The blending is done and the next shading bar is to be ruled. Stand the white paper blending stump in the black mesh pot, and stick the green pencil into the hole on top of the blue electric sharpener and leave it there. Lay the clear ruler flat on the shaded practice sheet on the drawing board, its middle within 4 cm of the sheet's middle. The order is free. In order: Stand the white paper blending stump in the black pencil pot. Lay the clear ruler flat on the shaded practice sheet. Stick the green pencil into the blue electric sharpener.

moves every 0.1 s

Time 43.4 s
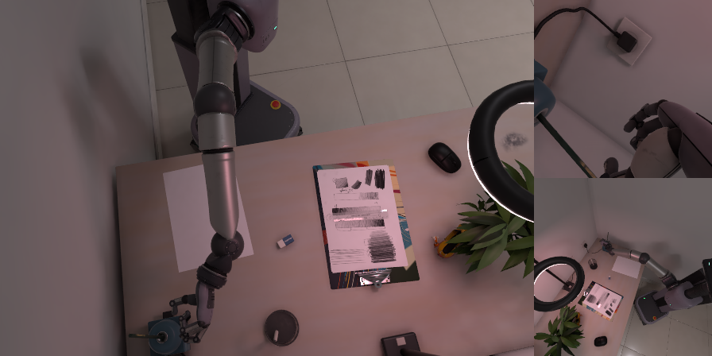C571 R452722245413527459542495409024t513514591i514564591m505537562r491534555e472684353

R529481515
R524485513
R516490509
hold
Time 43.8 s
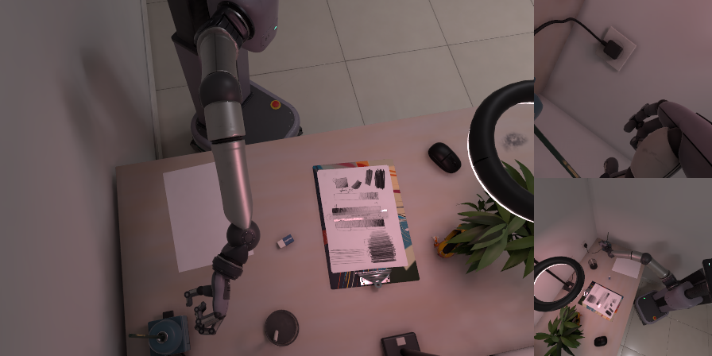C571 R460717248413527459542495409024t513514591i514564591m505537562r491534555e475679356

hold
hold
hold
hold
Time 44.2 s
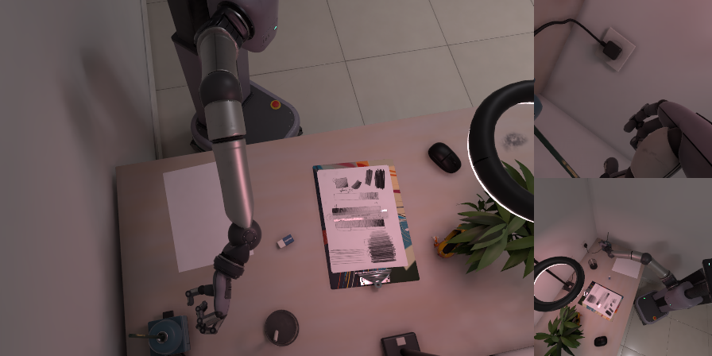C571 R460717248413527459541495409024t513514591i514564591m505537562r491534555e475678357

hold
hold
hold
hold
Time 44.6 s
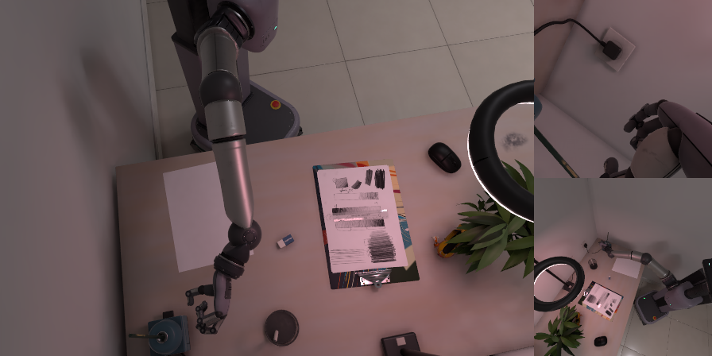C571 R460717248413527459541495409024t513514591i514564591m505537562r491534555e475678357

done
